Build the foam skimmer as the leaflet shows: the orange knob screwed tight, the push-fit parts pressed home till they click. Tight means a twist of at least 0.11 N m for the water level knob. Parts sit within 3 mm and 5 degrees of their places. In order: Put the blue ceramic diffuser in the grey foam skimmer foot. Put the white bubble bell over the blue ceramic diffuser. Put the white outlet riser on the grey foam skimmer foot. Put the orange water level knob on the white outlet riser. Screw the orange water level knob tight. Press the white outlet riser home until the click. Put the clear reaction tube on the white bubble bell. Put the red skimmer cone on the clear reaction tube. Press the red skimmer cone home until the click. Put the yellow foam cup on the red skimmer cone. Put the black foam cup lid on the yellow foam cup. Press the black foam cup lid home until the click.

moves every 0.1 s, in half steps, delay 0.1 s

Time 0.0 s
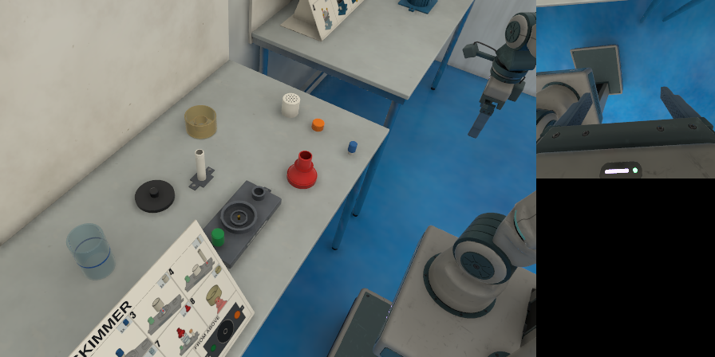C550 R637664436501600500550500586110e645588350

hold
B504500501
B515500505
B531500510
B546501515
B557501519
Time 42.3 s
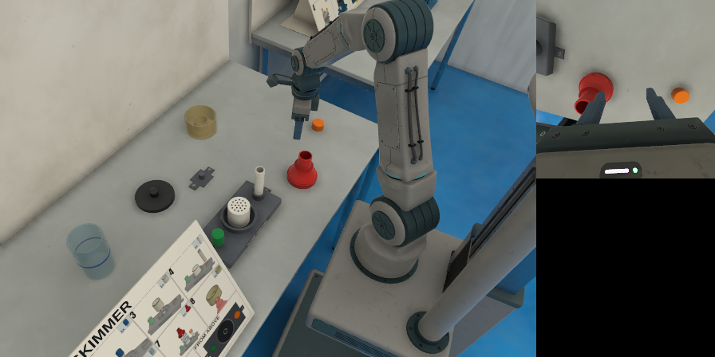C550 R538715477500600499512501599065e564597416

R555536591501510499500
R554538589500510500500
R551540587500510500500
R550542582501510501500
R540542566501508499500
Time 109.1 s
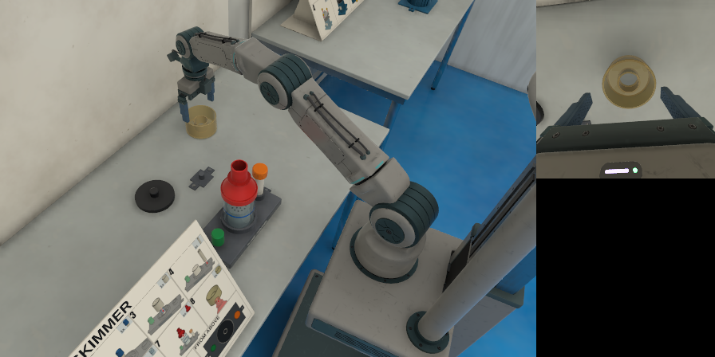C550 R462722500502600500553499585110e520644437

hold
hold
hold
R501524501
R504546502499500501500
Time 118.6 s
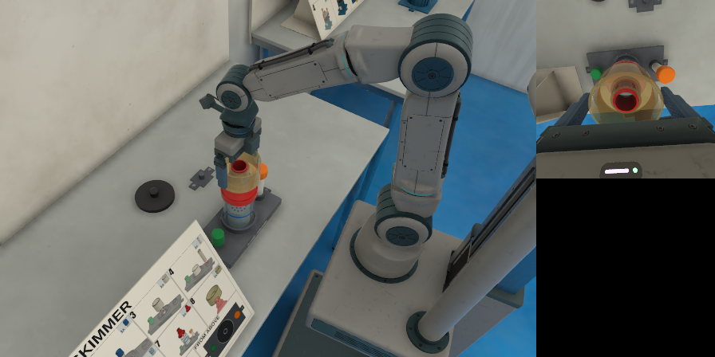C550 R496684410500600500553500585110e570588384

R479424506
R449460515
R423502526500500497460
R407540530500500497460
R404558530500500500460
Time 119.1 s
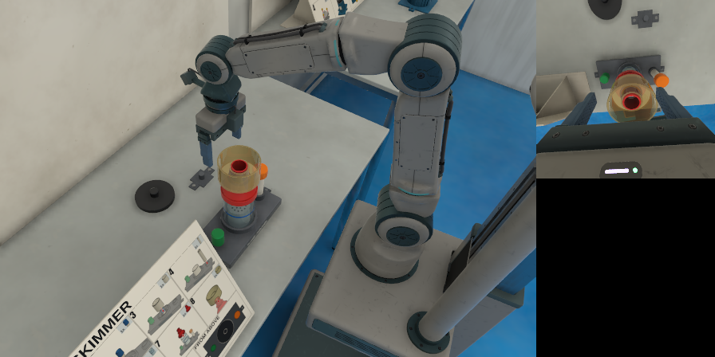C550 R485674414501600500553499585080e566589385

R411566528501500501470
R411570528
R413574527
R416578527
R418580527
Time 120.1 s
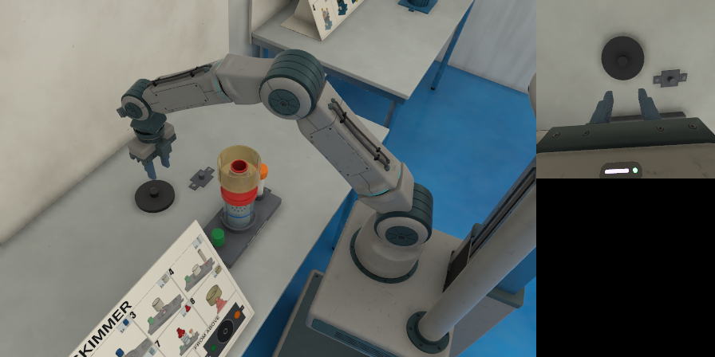C550 R444712427502600501553499585039e520616398

R461586512
R479570506
R493540504
R499516501
hold
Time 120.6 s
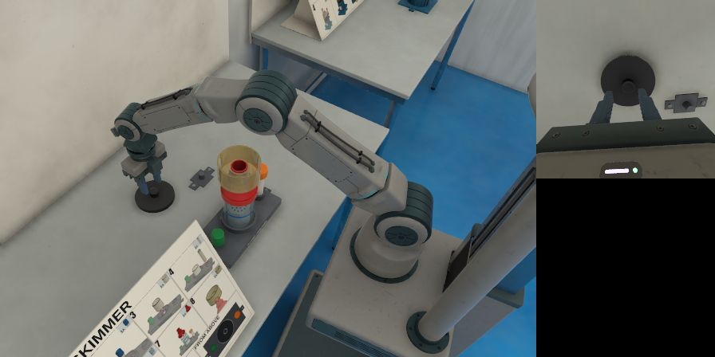C550 R437729429501600501553499585039e509629402

hold
hold
R498516504
R498532507499500501500
R498544507
R501540504
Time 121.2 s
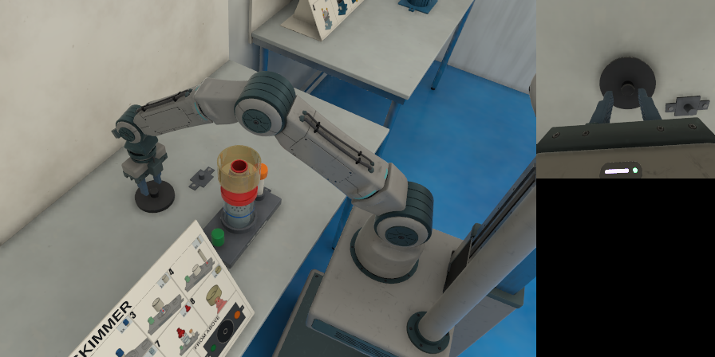C550 R437732430501600501553499585039e508631402

R500528500
R500520500
hold
hold
hold
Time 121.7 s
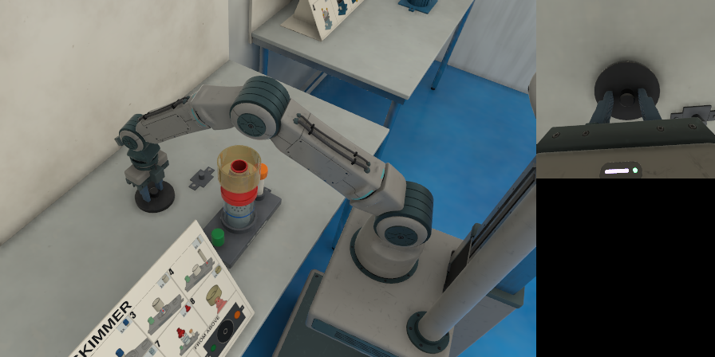C550 R436739430501600500553500585039e507634403

R501500501500500500497
hold
hold
R501500499500500500497
hold
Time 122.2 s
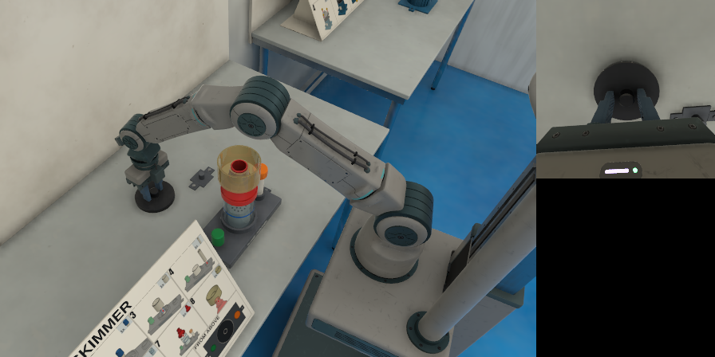C550 R437739430500600500553500585033e507634403

R500500500500500500497
hold
R500500500500500500497
hold
R500500500500500500497
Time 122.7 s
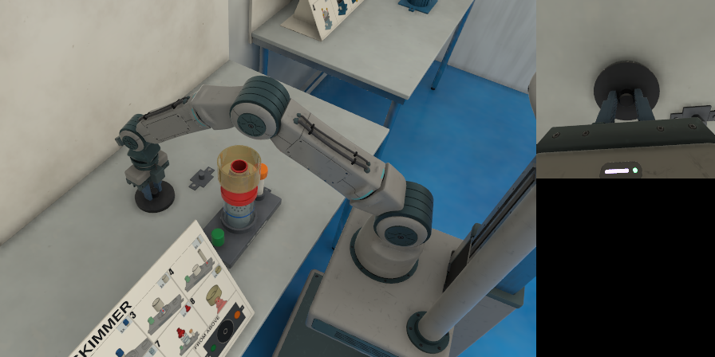C550 R437739430500600500553500585027e507634403

hold
R500500500500500500497
hold
hold
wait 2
R500468500500500500497
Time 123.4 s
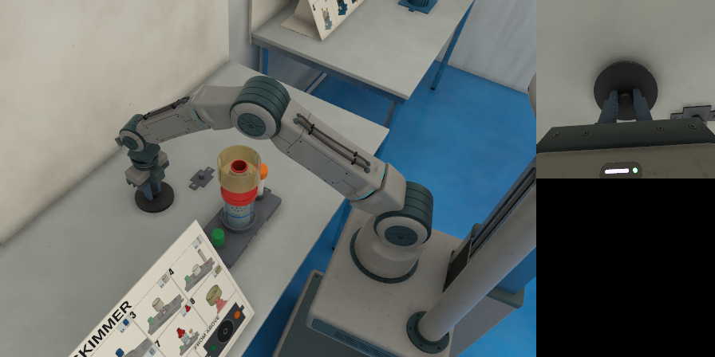C550 R437739430500600500553500585023e507634403

R500436500
R503402500
R507392499
R510384496
R514384495
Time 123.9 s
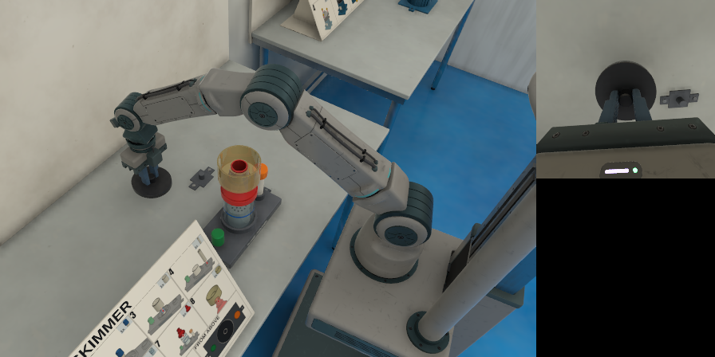C550 R437719430500600500553500585022e512626402

R520386492
R527388491
R539390488
R549394485500500500497
R560404479
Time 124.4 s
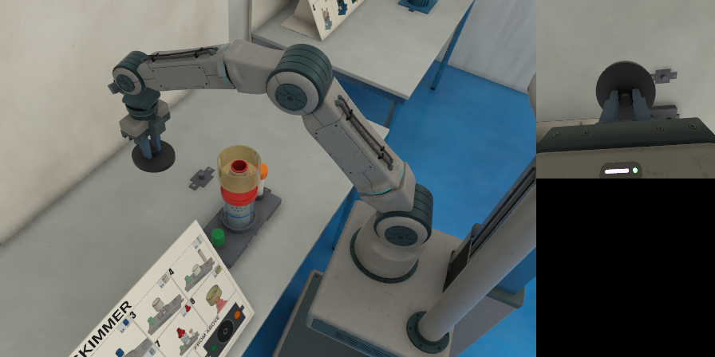C550 R444691428500600500553500585021e523613398

R573414475
R586430472
R596444468
R604462465
R607474465
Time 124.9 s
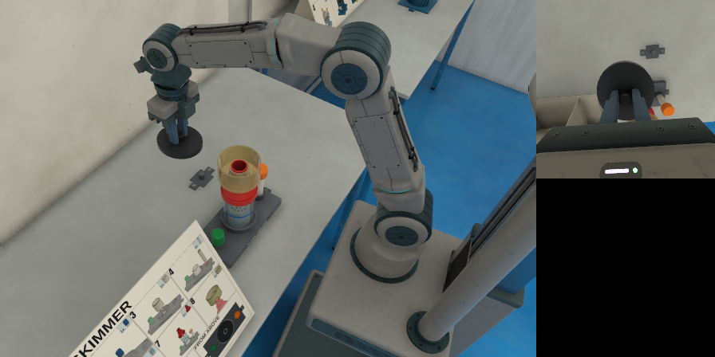C550 R465673421500600500553500585020e543598392

R609480464
R609484464
R600492466
R586500472
R556514481
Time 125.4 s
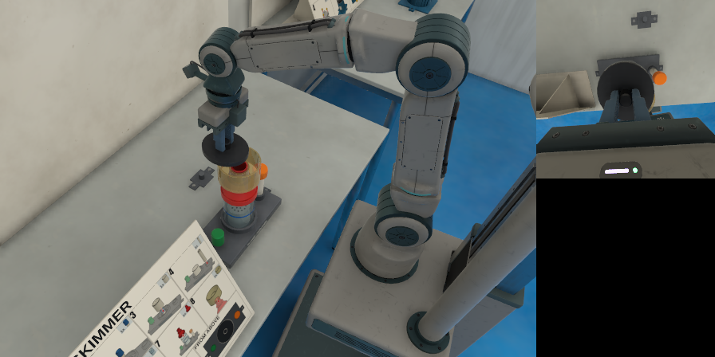C550 R491669412499600500553500585020e569588384

R529524490
R509520497
R501510501500500497500
hold
R500500500500500500507
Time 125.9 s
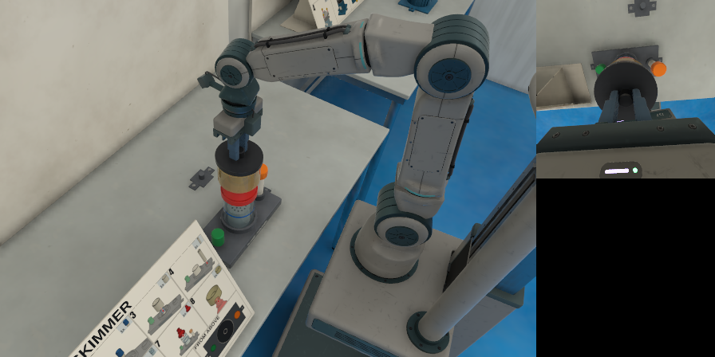C550 R496673410501600500553500585022e575587382

R500498500500500500507
hold
R500500500500500500507
hold
hold
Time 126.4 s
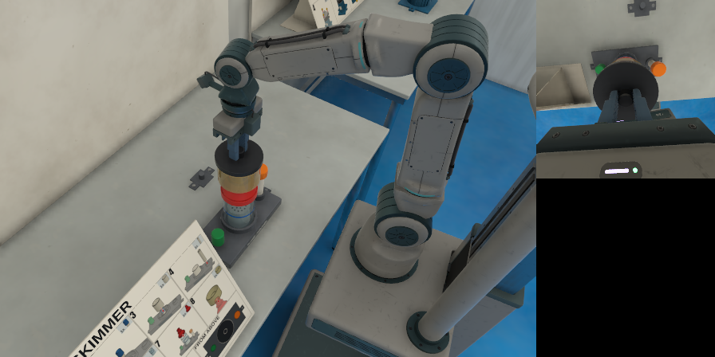C550 R496673410501600500553500585023e575587383

hold
R500500500500500500507
R500502500
R500506500
R499508501
R500508500
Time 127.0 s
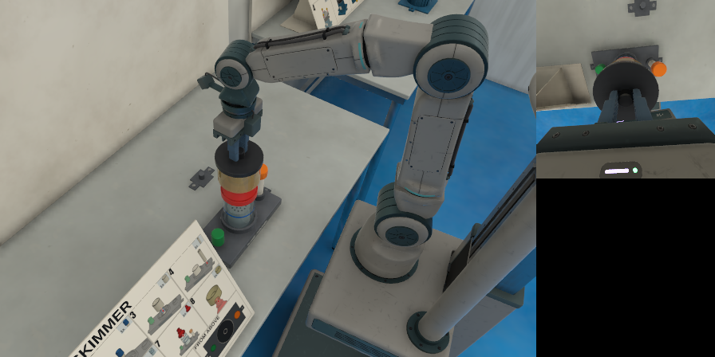C550 R496673410501600500553500585023e575587383

R500508500
R500508500
R500508500
R500508500500500500522
R500506500
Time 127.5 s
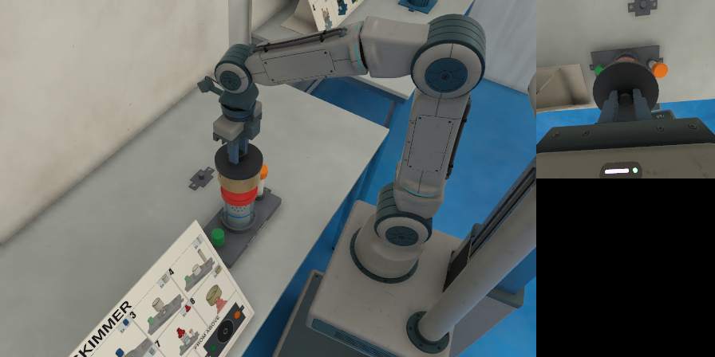C550 R496676410501600500553500585025e574588383

R500504500
hold
hold
R500504500
R500508500
R500512500
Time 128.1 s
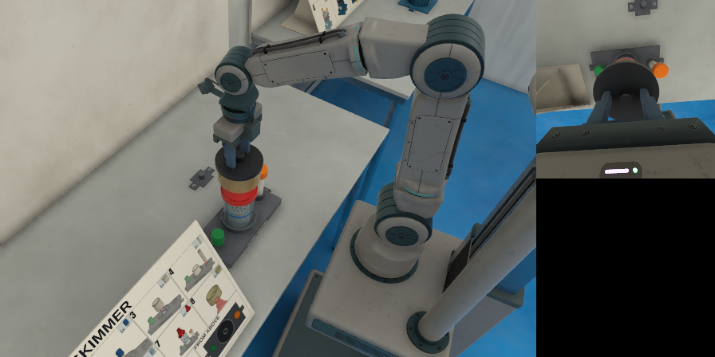C550 R496676410500600500553500585045e574588383

R500514500
R500518500
R500522500
hold
hold
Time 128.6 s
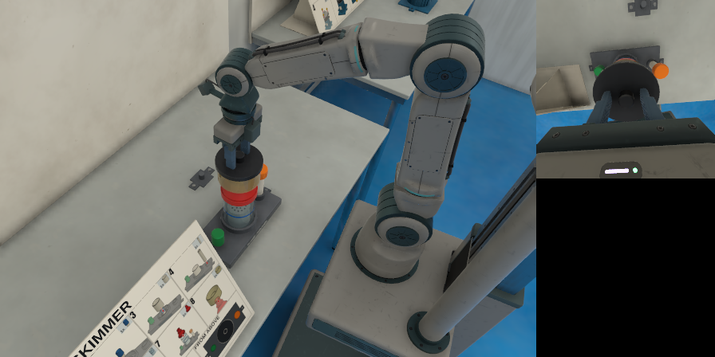C550 R496677410500600501553499585045e574587383

hold
R500492500
R500462500
R507428499
R519414494499500501540
R533424488500500500540
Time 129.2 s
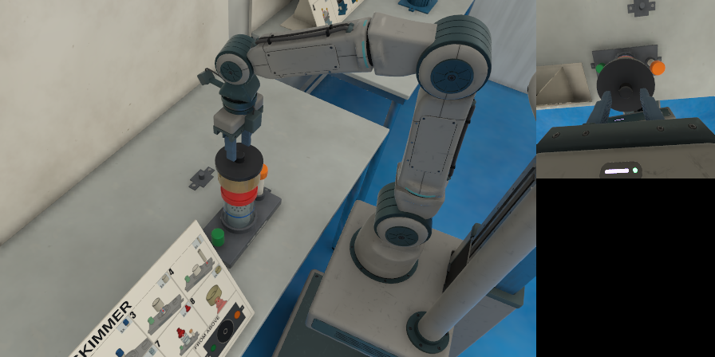C550 R497668410500600500553500585045e576587382

R546440484500500500540
R550458483500500500526
R543472484
R524488491
hold
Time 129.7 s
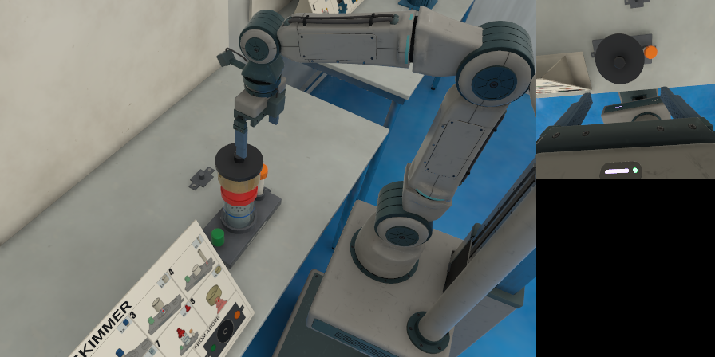C550 R508656406500600500553500585110e590587379

hold
hold
hold
hold
hold
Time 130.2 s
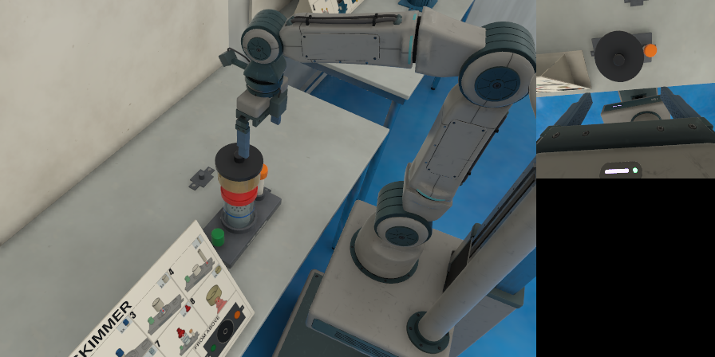C550 R508656406500600500553500585110e591587378

hold
hold
hold
hold
hold
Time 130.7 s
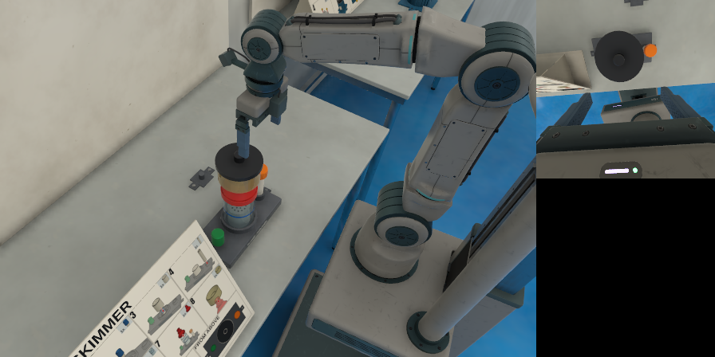C550 R508656406500600500553500585110e591587378

done
